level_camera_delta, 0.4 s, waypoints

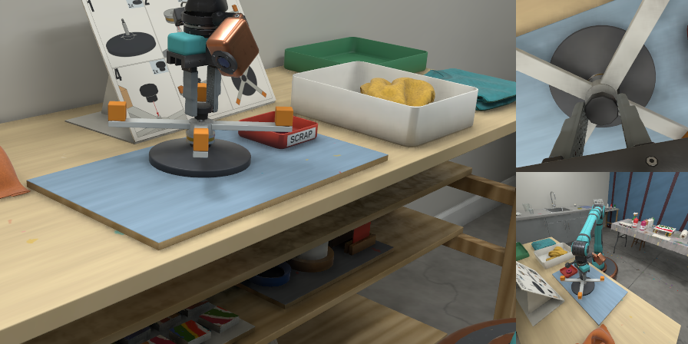R -74 361 1281, 0 100 0, 73 0 69, 34. Camera 466, 2 34 94, 100 -5 0

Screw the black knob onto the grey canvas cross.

R499501500500621500466
